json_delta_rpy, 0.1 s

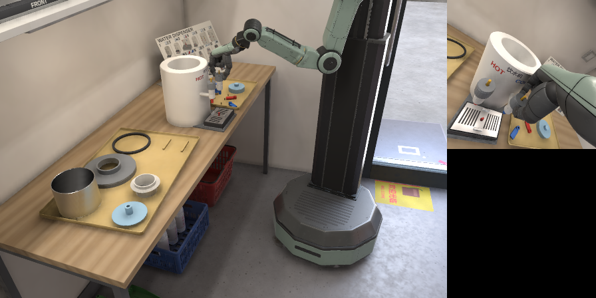R 300 -478 1012, -1 -14 -99, -6 -99 14, 17, tips 19 31 148, 21 82 150, 8 52 81, -13 49 73. Base. Camera 1676 371 1683, -71 -44 -55, -50 86 -4

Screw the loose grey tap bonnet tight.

{"arm": {"rotation": {"roll": 0.0, "pitch": 0.0, "yaw": -4.8}, "grip": 0.02, "middle": {"middle_x": 0.0, "middle_y": 0.0, "middle_z": -2.6}, "ring": {"ring_x": 0.0, "ring_y": 0.3, "ring_z": -2.0}}}
